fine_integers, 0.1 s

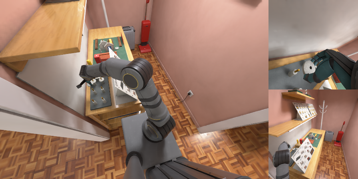R 472 360 174, 0 0 -100, 87 49 0, 39, tips 13 13 105, 18 64 105, 3 63 105. Base. Head -15 58. Camera 6 142 714, 51 -14 -85, -26 -97 0
47235,36044,17409,-15824,-27101,37,3878,1279,1253,10453,1813,6438,10546,344,6345,10534,0,0,0,-2611,10109

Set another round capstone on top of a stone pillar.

47251,37345,13684,-15850,-27113,-32,2387,1388,2478,10268,1737,5578,10386,353,6071,10478,1,4,1,-2609,10106
